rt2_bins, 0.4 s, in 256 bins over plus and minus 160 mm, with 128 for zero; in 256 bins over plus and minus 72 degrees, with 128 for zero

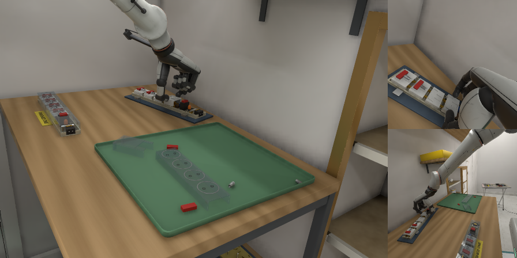R 716 143 33, 0 5 -100, 95 30 1, 22, tips 24 36 155, 24 95 157, 9 64 89, -15 61 80, -32 59 72. Camera 207 -762 365, 51 77 -38, 85 -53 8

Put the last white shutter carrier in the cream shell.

0 128 128 124 128 128 128 243 128 128 128 128 128 128 128 128 128 128 128 128 128 128 128
